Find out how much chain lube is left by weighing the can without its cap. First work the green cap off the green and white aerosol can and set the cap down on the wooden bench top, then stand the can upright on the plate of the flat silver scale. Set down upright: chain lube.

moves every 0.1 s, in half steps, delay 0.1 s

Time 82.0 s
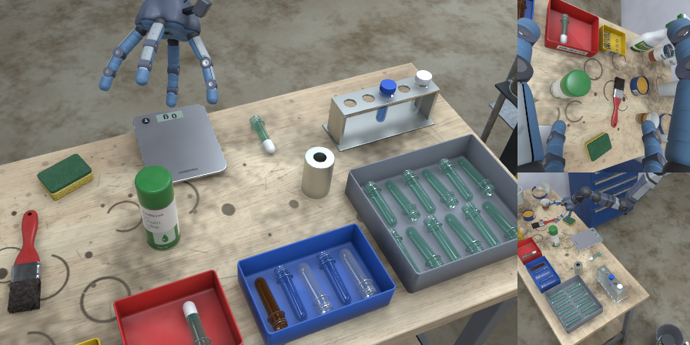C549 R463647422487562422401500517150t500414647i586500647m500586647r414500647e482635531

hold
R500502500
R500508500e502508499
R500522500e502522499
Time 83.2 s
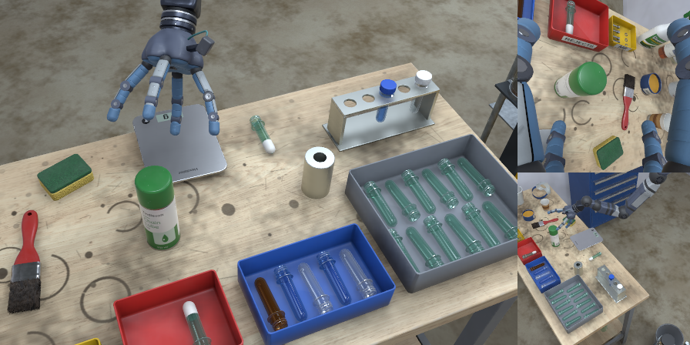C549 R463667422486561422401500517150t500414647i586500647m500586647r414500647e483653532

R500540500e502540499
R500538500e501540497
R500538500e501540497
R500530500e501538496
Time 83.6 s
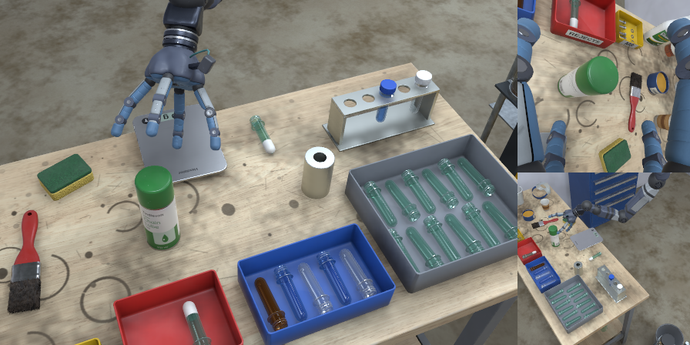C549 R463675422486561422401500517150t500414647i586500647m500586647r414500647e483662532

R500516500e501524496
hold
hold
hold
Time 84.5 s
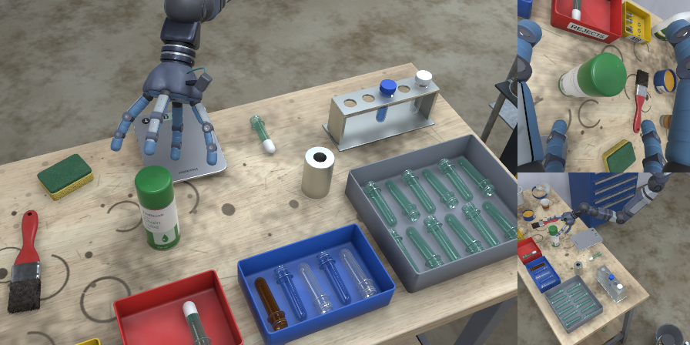C549 R460684416486570430402500519144t500420647i580500647m500580647r420500647e480659523

R486562464530502495500t500510500i490500500m500490500r510500500
R491560478525500494500t500508500i490500500m500490500r510500500
R495552491520500496500t500506500i489500500m500489500r511500500
R499536496514500498500t500505500i489500500m500489500r511500500
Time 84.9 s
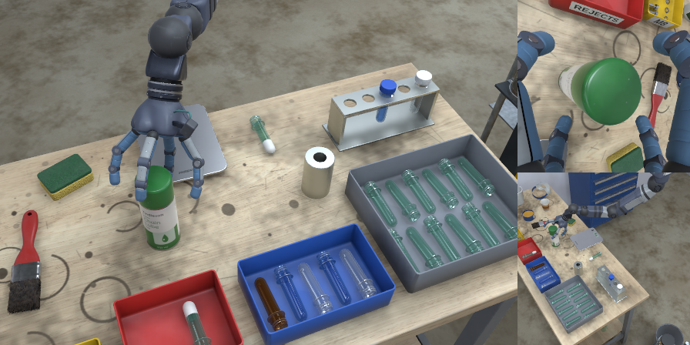C549 R458695411489581443402500520123t500430647i569500647m500569647r431500647e478646511

R500520500t500506500i496500500m500496500r504500500
Rt500507500i496500500m500496500r504500500
Rt500501500i499500500m500499500r501500500
Rt500505500i483500499m500483499r517500499
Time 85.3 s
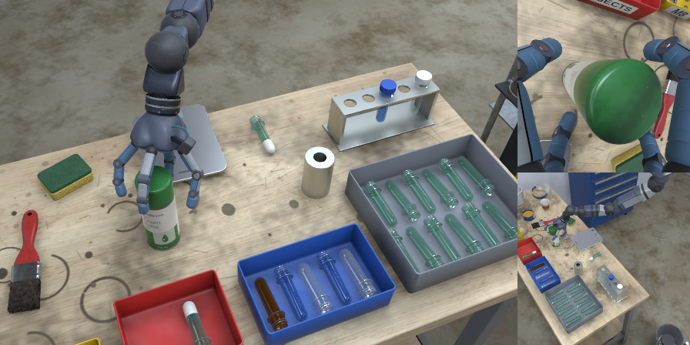C549 R457699411489584446402500520107t500438647i561500647m500561647r439500647e477644510

Rt500499500i499500500m500499500r501500500
Rt500502500i499500500m500499500r501500500
Rt500504500i501500500m500501500r499500500
Ri496500500m500496500r504500500
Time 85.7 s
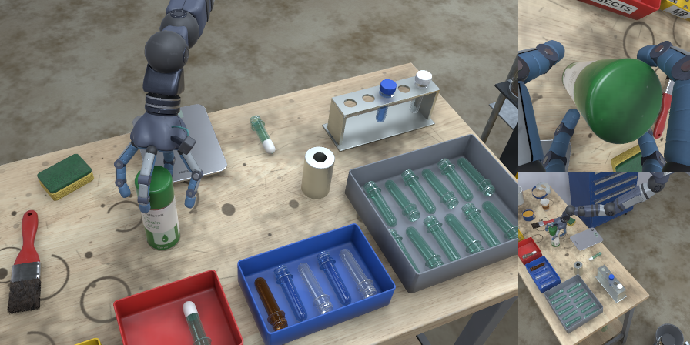C549 R457699411489584446402500520101t500439647i556500647m500556647r444500647e477644510

Rt500505500
Rt500504500i495500500m500495500r505500500
Rt500504500i495500500m500495500r505500500
Rt500504500i495500500m500495500r505500500
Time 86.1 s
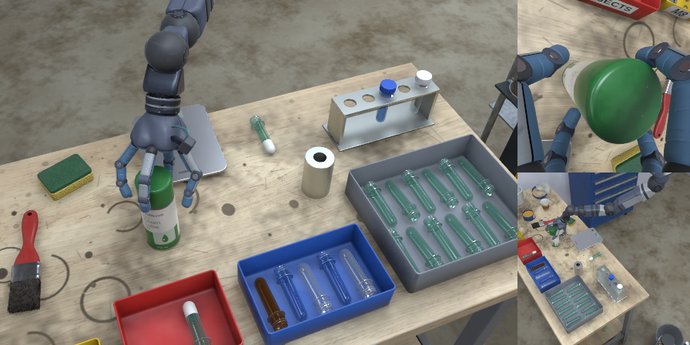C549 R457699411489584446402500520090t500445647i551500647m500551647r449500647e477644510

Rt500505500i495500500m500495500r505500500
Rt500505500i499500500m500495500r505500500
Rt500505500m500495500r501500500
Rt500505500m500494500
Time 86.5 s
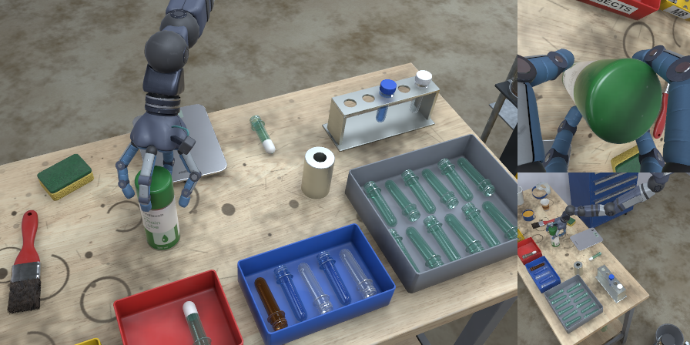C549 R457699411489584447402500520079t500451647i549500647m500546647r453500647e477644510

Rt500506500m500494500
Rt500506500m500494500
Rt500506500m500494500
Rt500506500m500494500
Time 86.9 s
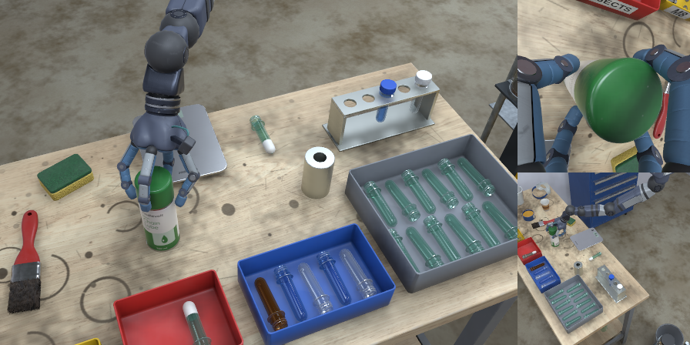C549 R457699411489584446402500520065t500458647i550500647m500539647r453500647e477644510

Rt500504499i495500499m500495498r505500499
Rt500518494i473500493m500474490r526500493
Rt500531487i455500483m500458478r544500482
R500504500t500537481i450500476m500451469r549500475
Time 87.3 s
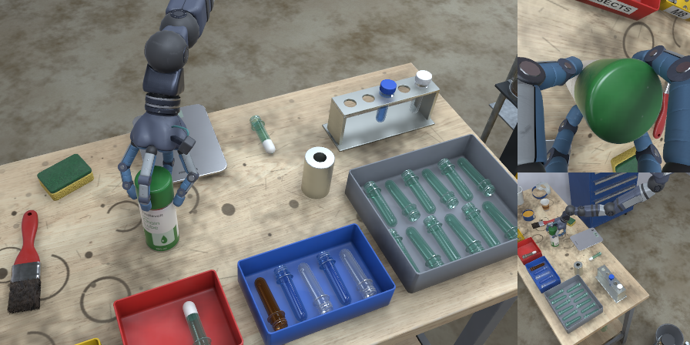C549 R457699411489584447402500520059t500461647i545500646m500536646r457500646e477644510

R501512497i453500478
R501520496500500500500m500452470
R500526494t500535483i454499479
R499530496i452499477m500452471
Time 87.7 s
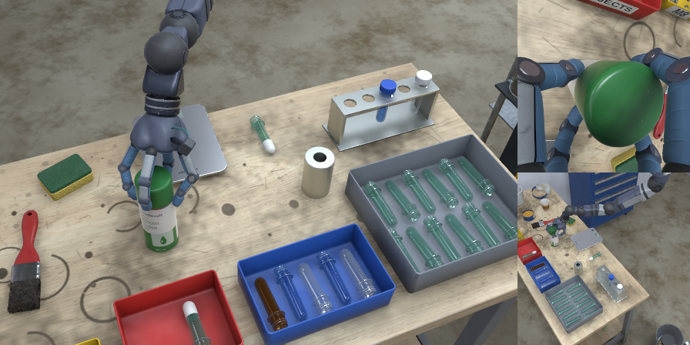C549 R457699410489585448402500520058t500462646i544501645m500536646r457501645e477641508

R500530500
hold
hold
Ri460499484r541499483
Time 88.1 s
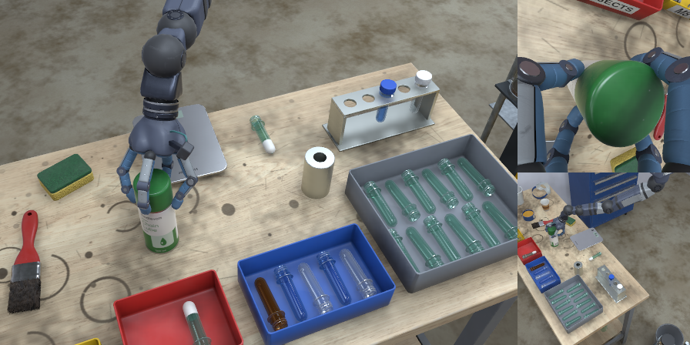C549 R457699409490586449402500520058t500462646i544501645m501536646r457501645e477639506

Ri498499502r493500501
Ri497498503r480500501
Ri495497503r480500501
Ri490497501r480500499
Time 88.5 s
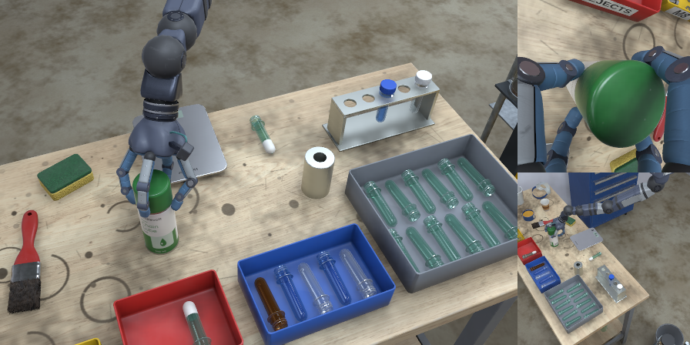C549 R457700408490584447402500520058t500462646i549500648m501536646r443501646e477640507

Ri484497498r487500498
Ri481498496r495500499
hold
hold
R503528510498500501500
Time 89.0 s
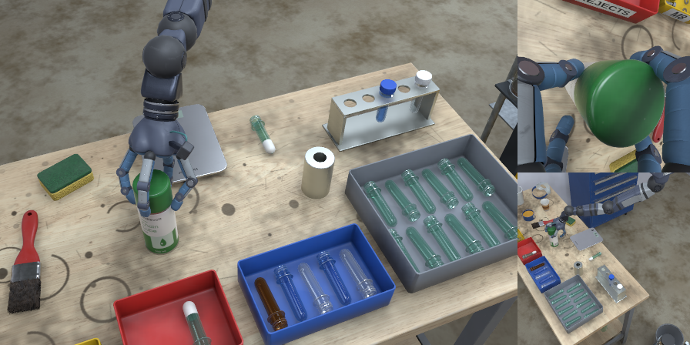C549 R457700408490584446402500520058t500462646i546499647m500536645r432501645e477641508

R502530508494500502500
R502530508492500502500r502500501
R503530510492502502500
R503530510490502503500
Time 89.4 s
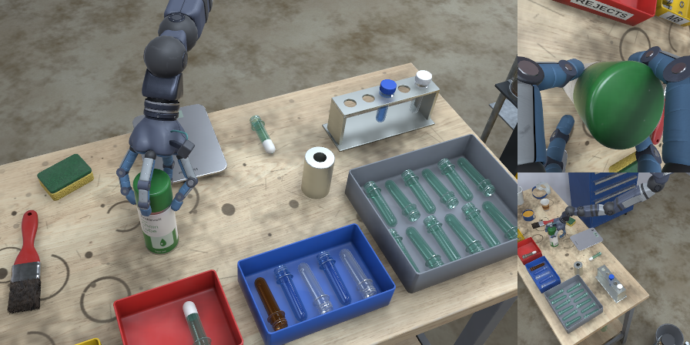C549 R457700408488580441402500520058t500462645i545498647m500536645r434501646e477645510

R503530510490500503500
R503530510492500502500
R501528510492500502500
R501522510
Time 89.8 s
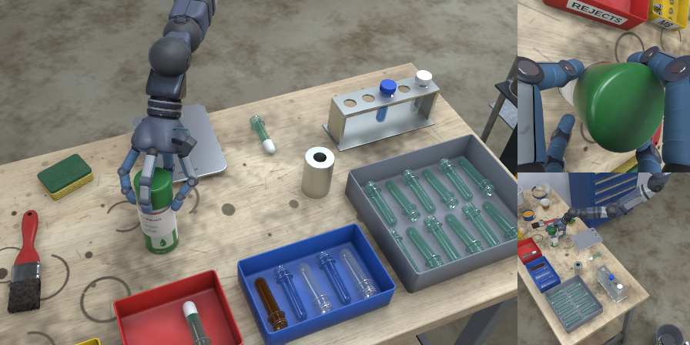C549 R457700408487576436402500520058t500462645i544498647m500536645r434501646e478650514

R504514511
R503508510
R503502510
hold
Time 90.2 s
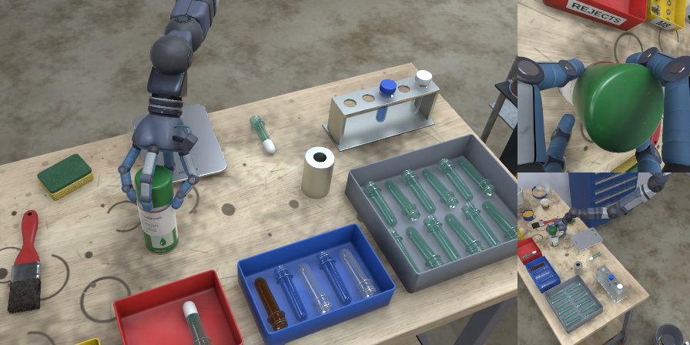C549 R457699410487576436402500520058t500462645i541498646m499536645r434501646e478651515

R501504504
hold
hold
Rt500493500i520500501m501492497r497499501
Rt500468500m500520503
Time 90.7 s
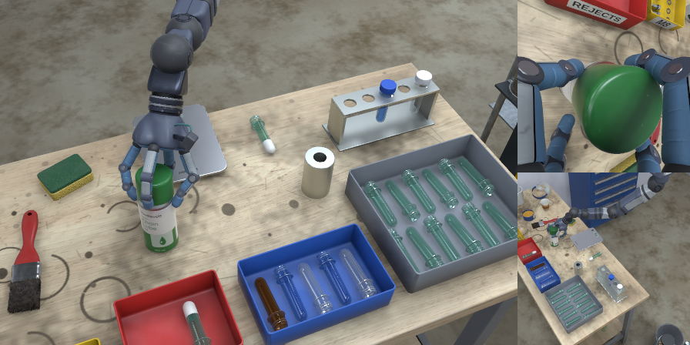C549 R457699410487576436402499520062t500457646i549498648m500534645r433500646e479651515

Rt500468499i521500500
Rt500468496i521500498m498520502
Rt500490499i512501499m500520499
Rt500502501i505501499m501517498
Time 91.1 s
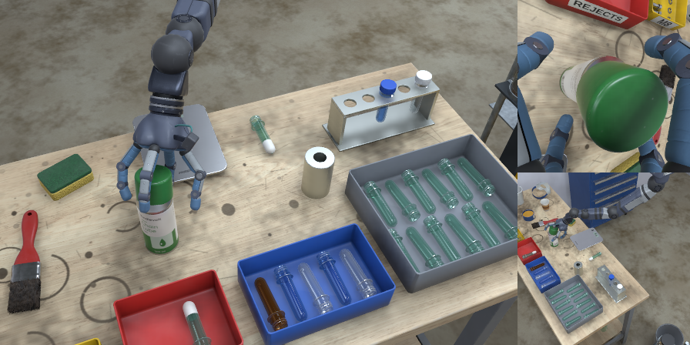C549 R457700410487576436402500520118t500423644i570498647m498557648r431500647e479651516

Rt500508503i499502500m501512499
Rm501505499
Ri499501500m501501500
hold
hold
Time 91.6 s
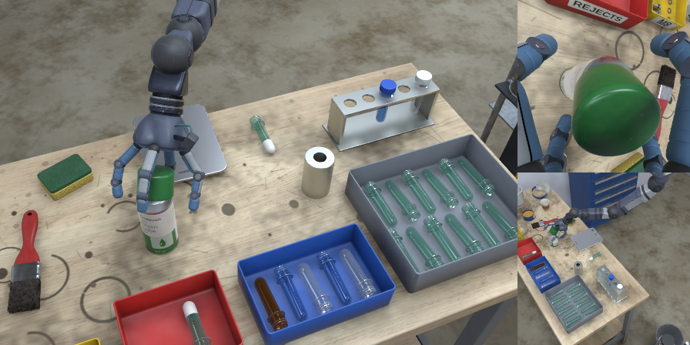C549 R457700410487576436402500520121t500431647i569500647m500569647r431500647e479651516

R500496500495510491500
R500492500492520482500
R498490501491524478500
R500488500489526478500
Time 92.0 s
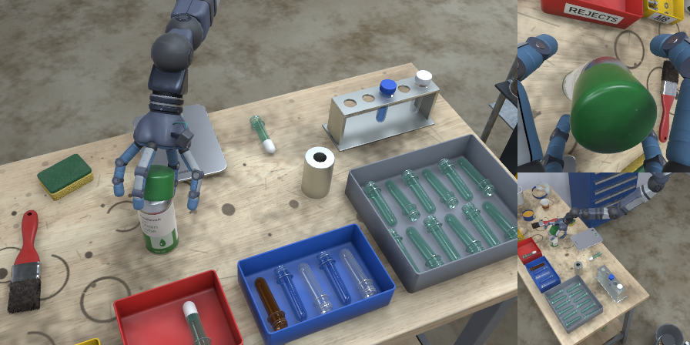C549 R457698410487574434406511531121t500431647i569500647m500569647r431500647e478652517

R500488500488526476500
R501488502488524476500
R498484501486524477500
R501482502486524477500
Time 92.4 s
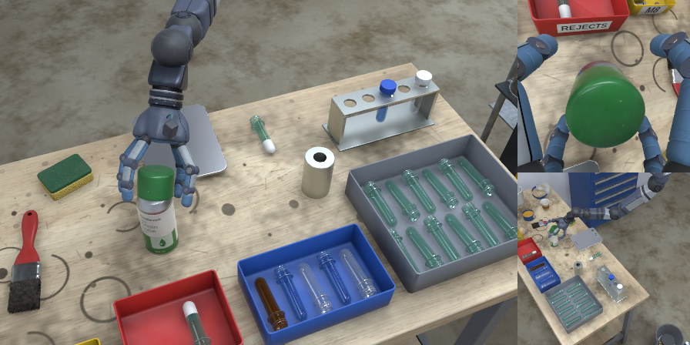C549 R457694410487570429418533547121t500431647i569500647m500569647r431500647e479655519

R498480501485522480500
R498478501483520480500
R499470503479520480500
R499464503475518483500
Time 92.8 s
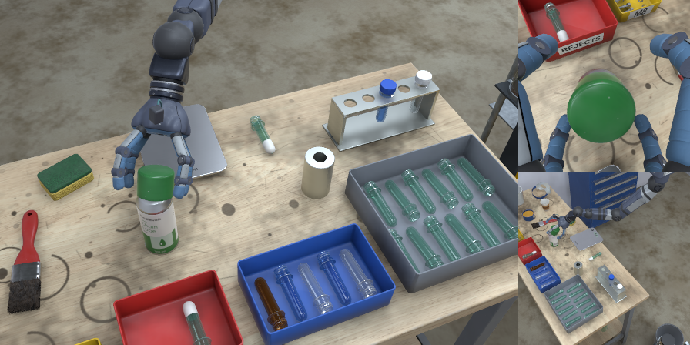C549 R457689410486563423431549553121t500431647i569500647m500569647r431500647e479658523

R499462503475514487500
R500466500478510490500
R500480500488504495500
R500492500496500499500
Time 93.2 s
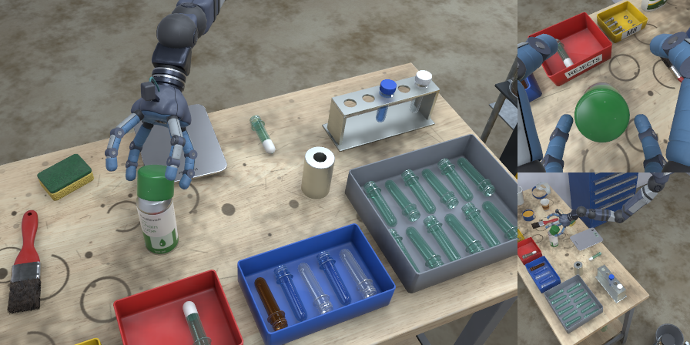C549 R457682410484552416439562550121t500431647i569500647m500569647r431500647e480662527

hold
hold
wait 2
Rm500480501r520500501
Rm500479501r521500501
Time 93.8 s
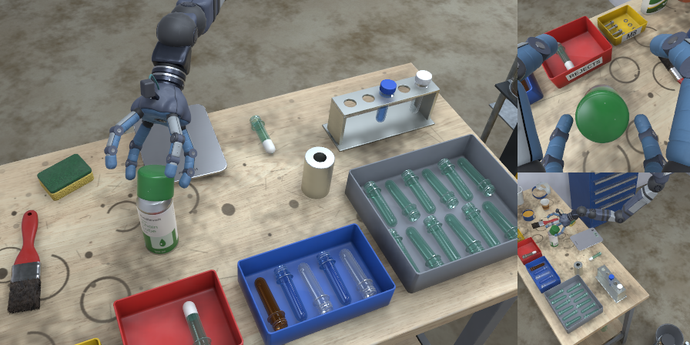C549 R457682410484552416439562549112t500431647i569500647m500559648r441500648e480662527

Rm500481500r519500500
Rm500487498r513500498
Rm497485497r516503497
Rm494482497
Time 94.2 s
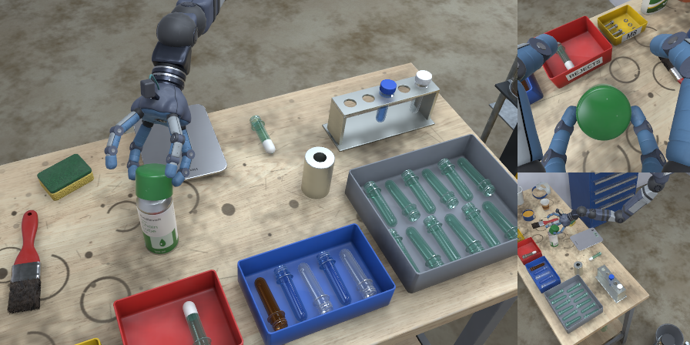C549 R457682410484552416439562549102t500431647i569500647m504550647r450496647e480662527

Rm490480496
Rm486480496
Rm486481496
Rm486481495
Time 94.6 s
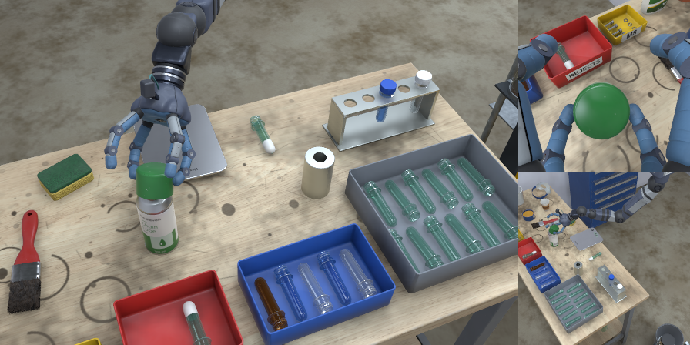C549 R457682410484552416439561550098t500431647i569500647m503545647r450492646e480662527

hold
hold
R502476499
R509452501
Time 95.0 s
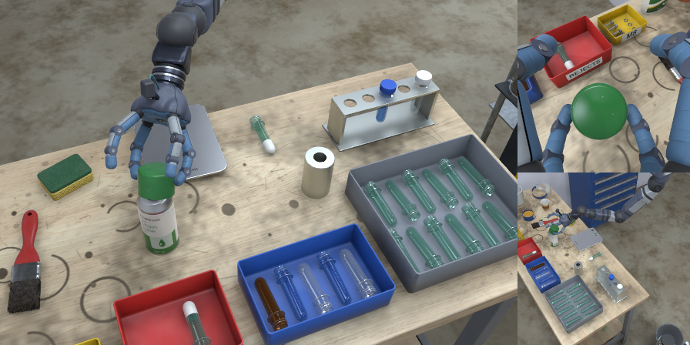C549 R457679410484552416439562549097t500431647i569500647m501544646r448491646e480662527

R542454501506494500500
R578472500515486500500
R600490497518482498500
R604512498519482500500
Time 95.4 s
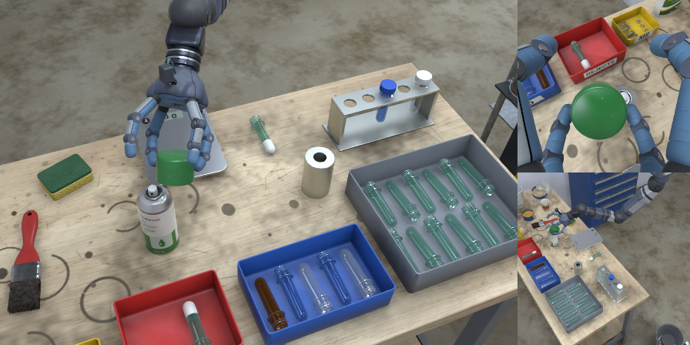C549 R471674410491559420435558549097t500431647i569500647m501544646r448491646e484659524

R594544499523484499500
R575572499525486498500
R542594499523492499500
R518606498521496500500
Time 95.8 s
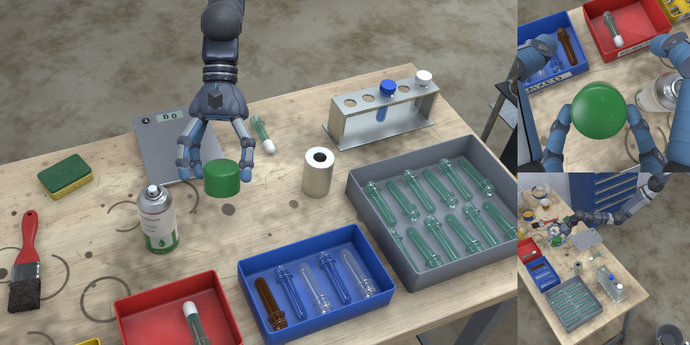C549 R488692410499573432430548553097t500431647i569500647m501544646r448491646e489657520

R504608499519500500500
R499598498516500499500
R498586501512500498500
R496570501508500499500
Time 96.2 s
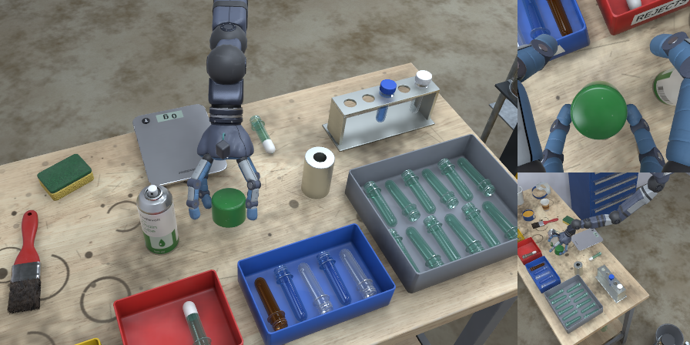C549 R488710410499579439430543557097t500431647i569500647m501544646r448491646e489652515

R501550502
R500534500
R500518500
hold
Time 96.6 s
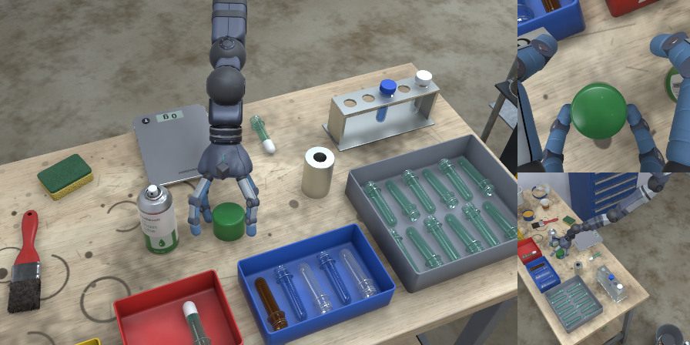C549 R488718410499580441430542558096t500431647i569500647m502543646r448490646e489648512

hold
hold
hold
R501502502
hold
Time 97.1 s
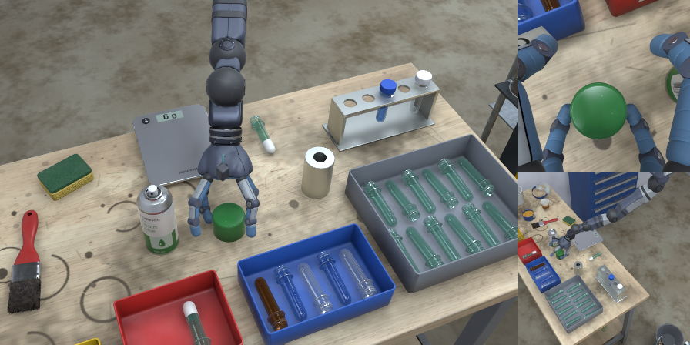C549 R488718410499581441430542558096t500431647i569500647m502543646r448490646e489648512

hold
hold
Rm500520501r483500500
Rr479500499
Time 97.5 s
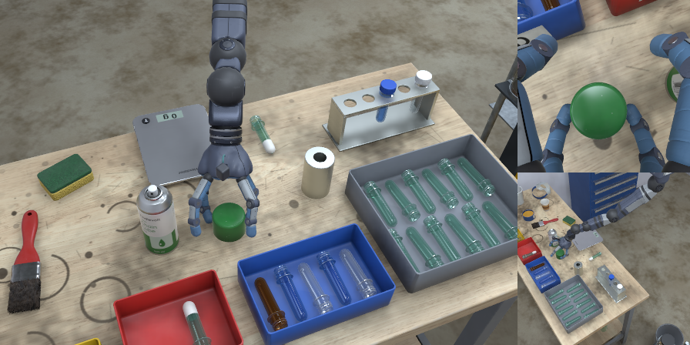C549 R488718411499581441430542558098t500431647i569500647m501545646r446491647e489648512

Rm501520500r479500498
Rm500521498r484503498
Rm499511499r493506500
Rm499504500r499507501
